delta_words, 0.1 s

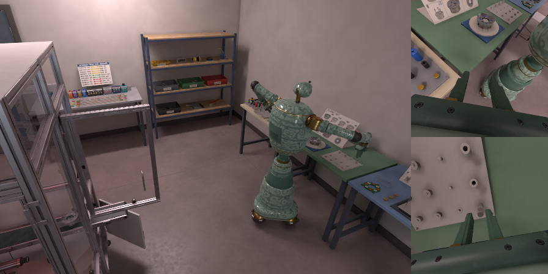R 1416 1262 1896, -1 100 1, 93 0 38, 24. L 765 1119 2535, 62 65 -45, -59 0 -81, 40. Base. Camera 2198, 0 49 87, 100 0 0

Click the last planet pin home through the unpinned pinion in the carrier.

R right 3 down 6 near 3 tipnear 1 open 1 L right 0 B500500500
